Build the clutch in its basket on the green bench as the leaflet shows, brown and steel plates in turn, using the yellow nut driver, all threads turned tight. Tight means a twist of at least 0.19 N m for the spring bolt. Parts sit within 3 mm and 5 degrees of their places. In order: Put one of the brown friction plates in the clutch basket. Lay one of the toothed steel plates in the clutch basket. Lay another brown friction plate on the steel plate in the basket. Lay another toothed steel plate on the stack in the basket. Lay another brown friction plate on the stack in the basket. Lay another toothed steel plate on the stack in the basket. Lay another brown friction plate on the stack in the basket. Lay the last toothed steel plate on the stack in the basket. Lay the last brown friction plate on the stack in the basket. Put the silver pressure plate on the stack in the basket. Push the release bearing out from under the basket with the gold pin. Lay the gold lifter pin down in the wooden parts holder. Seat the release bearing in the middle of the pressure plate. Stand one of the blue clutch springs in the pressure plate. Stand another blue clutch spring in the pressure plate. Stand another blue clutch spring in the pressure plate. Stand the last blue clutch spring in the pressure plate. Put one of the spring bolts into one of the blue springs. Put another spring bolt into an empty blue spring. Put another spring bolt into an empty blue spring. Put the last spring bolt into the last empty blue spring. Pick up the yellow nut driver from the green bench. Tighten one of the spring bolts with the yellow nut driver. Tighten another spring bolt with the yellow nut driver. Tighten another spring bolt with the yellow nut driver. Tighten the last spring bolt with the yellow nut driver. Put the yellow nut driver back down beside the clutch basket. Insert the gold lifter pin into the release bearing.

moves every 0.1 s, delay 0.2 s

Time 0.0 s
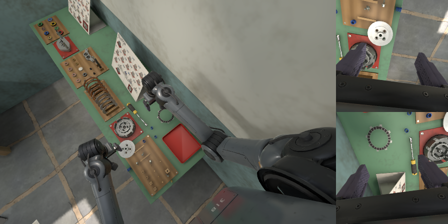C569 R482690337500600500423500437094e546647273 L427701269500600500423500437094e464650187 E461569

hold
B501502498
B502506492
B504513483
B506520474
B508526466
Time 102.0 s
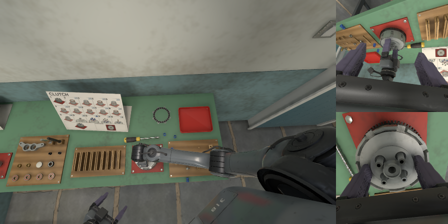C569 R467732272500600500506500400082e551646260 L443690222529583547413502550093e422602120 E461569

R500483500 L510516488504503501500
R500472500 L517528479506504501500
R500465500 L522538471508504502500
R500469500 L526543466507503503500
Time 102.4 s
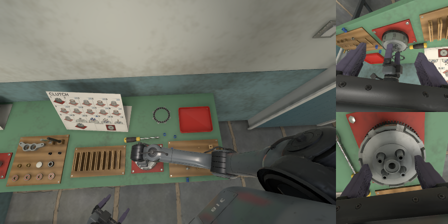C569 R467725272500600500506500400082e554647260 L446697217530581550415498553093e426602117 E461569

R500479500 L525543465504502503500
R500489500 L524543466502500502500
L523543466500498501500
L524544465497497501500
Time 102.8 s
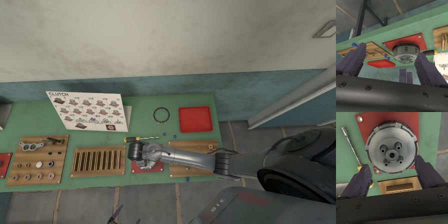C569 R467715272500600500506500400082e556647258 L457716202529578555417491555093e438606112 E461569

L523544464495495500500
L522544464493493500500
L522544463491493500500
L522544463488491499500
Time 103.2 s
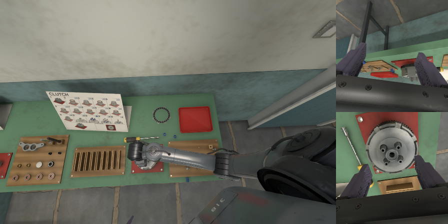C569 R467715272500600500506500400082e556647258 L468736186524582552413494550093e450613112 E461569

L521544463486490498500
L521544462485489496500
L520542463483488495500
L516532471486490496500
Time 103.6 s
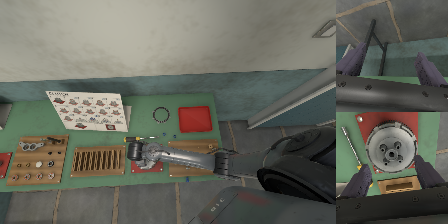C569 R467715272500600500506500400082e556647258 L477755170521590539407506536093e462622116 E461569

L511521481490493498500
L505511489494497499500
hold
hold
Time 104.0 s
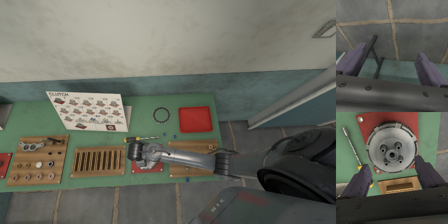C569 R467715272500600500506500400082e556647258 L483766160521594527404515524093e467627122 E461569

L500500500500500500500
hold
R501500500500500500511
R511499501499496501500 L498498499496503504500
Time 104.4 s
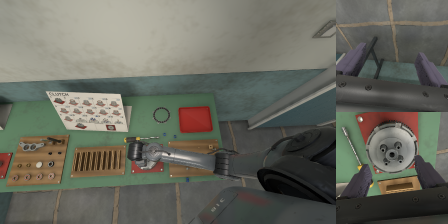C569 R467715272500600500506500400082e556647258 L483766160522594526404515524093e467627122 E461569

R524499501499491502500 L497495498491508508500
R542499502498486503500 L498492496486513512500
R554498502498482505500 L496489494481517516500
R561498503498481505500 L494487493478519517500
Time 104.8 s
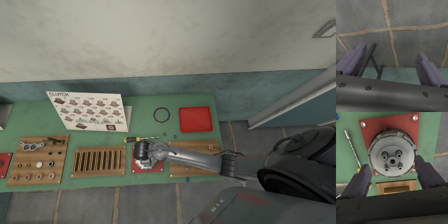C569 R477714273497600498519498402089e566648255 L481764159513598513406508534093e468626120 E461569

R563499505498482504500 L493485493477520515500
R561499506499484503500 L490483493476522512500
R561499506500486503500 L489481493475523509500
R561500508501488502500 L488481493476524503500
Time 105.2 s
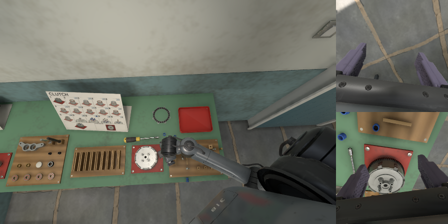C569 R504713275492599494545498410093e587644239 L478757156490597478420505559093e466628123 E461569

R561500509501490501500 L487481493477525497500
R560500511502492500500 L485483493483525489500
R561501511503494499500 L486486495489523480500
R561501512503496498500 L488489496496520475500
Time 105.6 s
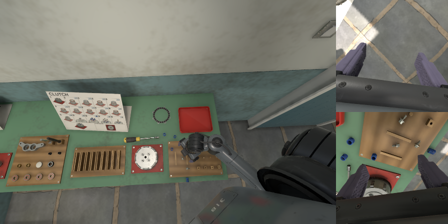C569 R531713279490599494558501419093e597636224 L473749154481587455447530580093e458631128 E461569

R562501514504498498500e522484491 L490493498502518474500
R561502516504499497500e528482496 L490495498507515475500
R562503517505501495500e531481501 L492497499510512476500
R561503519505503494500e529481502 L493498500512511477500
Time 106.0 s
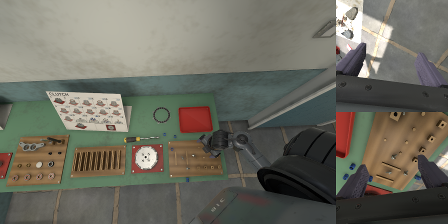C569 R559714285493600500562504422093e607629220 L468745152503591459486541590093e464625119 E461569

R561503519505505493500e525482502 L494498500514511477500
R561502520505506491500e521484503 L495498500512508481500
R562503521505508489500e518487505 L496498501509505487500
R561503522504509487500e514492509 L499499501505503493500
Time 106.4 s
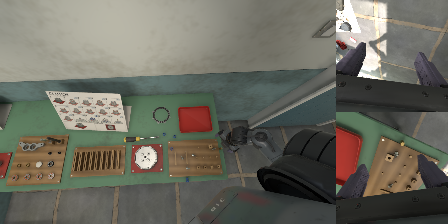C569 R586715293504600507557503418093e618621222 L466744152527593474511524596093e465624119 E461569

R559504521503510486500
R547503518502509488500
R531501512501506492500
R514501505500504496500
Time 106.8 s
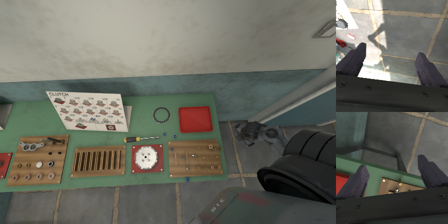C569 R610717302524597510545498411093e624619226 L465744152532592477515519597093e463624119 E461569

R504500502
R500500500500500499500
hold
hold
